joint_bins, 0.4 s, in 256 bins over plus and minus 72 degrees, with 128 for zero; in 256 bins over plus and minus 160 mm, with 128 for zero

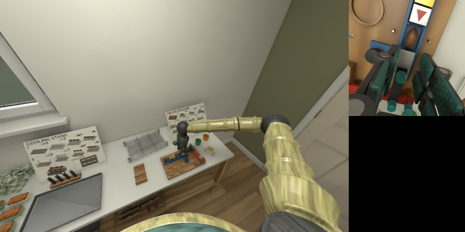R joints 81 54 77 110 78 73 -38, 666 -253 108, -1 0 -100, 99 11 -1, 31. Torso joints 821. Base. Camera 134 -27 864, 77 -24 -60, -30 -95 0

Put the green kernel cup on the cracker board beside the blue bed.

130 134 129 121 132 128 125 185 128 128 128 128
